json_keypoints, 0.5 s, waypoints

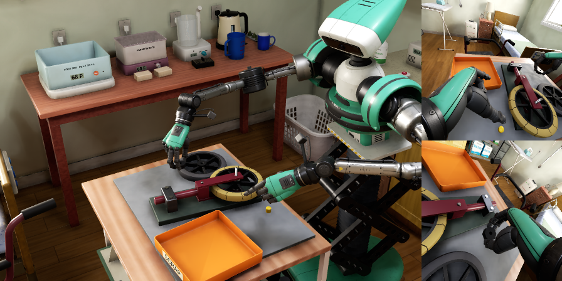R 694 -64 120, -1 2 -100, 75 66 0, 27, tips 15 26 124, 24 68 126, 5 68 125, -10 43 56, -22 42 51. L 512 222 164, 21 -71 -67, -96 -28 0, 70, tips 15 12 123, 15 -101 125, 6 -44 74, -10 -40 66, -22 -39 59. Base. Camera 1032 1345 1053, -26 -82 -50, -95 32 -2
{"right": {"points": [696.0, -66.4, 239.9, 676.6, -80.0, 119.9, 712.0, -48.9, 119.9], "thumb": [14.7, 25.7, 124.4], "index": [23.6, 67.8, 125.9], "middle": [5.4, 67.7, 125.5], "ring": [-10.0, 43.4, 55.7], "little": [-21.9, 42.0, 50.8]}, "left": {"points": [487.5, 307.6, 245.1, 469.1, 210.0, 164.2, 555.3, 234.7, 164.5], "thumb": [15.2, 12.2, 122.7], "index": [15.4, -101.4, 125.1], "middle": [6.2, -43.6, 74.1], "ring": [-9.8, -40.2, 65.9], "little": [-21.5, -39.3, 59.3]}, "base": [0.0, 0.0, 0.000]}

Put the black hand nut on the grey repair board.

{"right": {"points": [715.9, -78.5, 174.3, 702.7, -87.0, 54.2, 728.4, -67.7, 54.4], "thumb": [17.1, 45.8, 118.6], "index": [22.0, 55.5, 122.7], "middle": [5.4, 57.6, 121.3], "ring": [-10.1, 43.7, 55.6], "little": [-21.2, 41.2, 51.5]}, "left": {"points": [487.4, 307.7, 245.0, 468.9, 210.0, 164.2, 555.2, 234.7, 164.4], "thumb": [15.1, 12.3, 122.6], "index": [15.5, -105.2, 123.0], "middle": [6.3, -43.6, 74.2], "ring": [-9.9, -40.1, 65.3], "little": [-21.3, -39.4, 59.4]}, "base": [-0.2, -0.1, 0.000]}
